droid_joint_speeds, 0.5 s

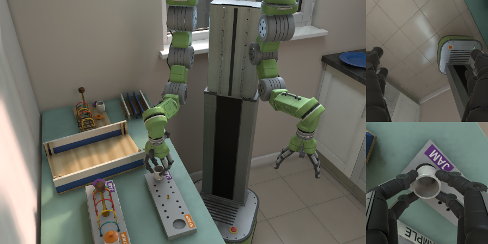R joints -8 10 21 77 122 144 45, 508 -140 74, -6 -3 -100, 8 100 -3, 24, tips 19 -20 146, 18 20 146, -18 20 146, -18 -20 146. L joints 32 -32 70 73 56 -142 114, 371 379 127, 0 0 -100, 0 -100 0, 126, tips 18 74 147, 18 -74 147, -18 -74 147, -18 74 147. Torso joints 835. Base. Camera 1428 335 974, -78 -31 -55, -36 93 -1

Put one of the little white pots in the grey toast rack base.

[0.00, 0.01, -0.01, -0.01, 0.02, -0.02, 0.02, 0.93, 0.000, 0.000, 0.000, 0.000, 0.000, 0.000, 0.000, 0.000, 0.000, 0.000, 0.000, 0.000, 0.00, 0.01, 0.00, 0.00, 0.00, 0.00, 0.00, 0.00, 0.000, 0.000, 0.000, 0.000, 0.000, 0.000, 0.000, 0.000, 0.000, 0.000, 0.000, 0.000, 0.000, 0.000, 0.000, 0.000]
